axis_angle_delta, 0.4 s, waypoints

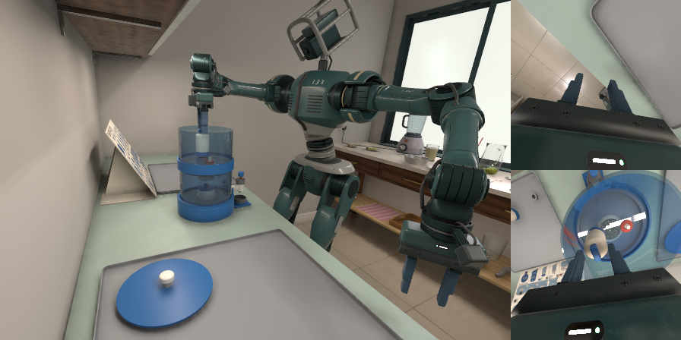R 534 -77 291, -1 -1 -100, 23 97 -1, 43. L 429 617 84, 1 0 -100, 42 -91 1, 46. Base. Camera 913 715 407, -59 -75 -28, -80 60 6

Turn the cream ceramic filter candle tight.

right position: 0.1 -0.1 0.0; rotation: 0.01 0.01 1.00 5.7; gripper: 0.3
left position: -0.1 0.1 0.0; rotation: -0.42 0.69 -0.59 0.5
